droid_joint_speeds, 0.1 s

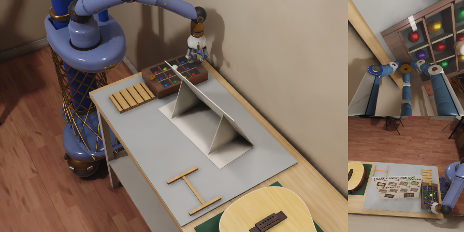R joints -26 51 37 82 -34 58 -144, 418 410 81, 0 -1 -100, -82 -57 0, 22, tips 0 -20 147, 17 9 147, -15 10 147. Torso joints 531. Base. Camera 1755 -520 1441, -58 35 -73, 52 86 0

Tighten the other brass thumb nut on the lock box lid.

[-0.22, -0.13, -0.40, 0.05, 0.37, -0.17, 1.73, 0.96, 0.000, 0.049, -0.019, -0.061, -0.037, -0.028, 0.061, -0.039, -0.027, 0.000, 0.000, 0.000, 0.00]
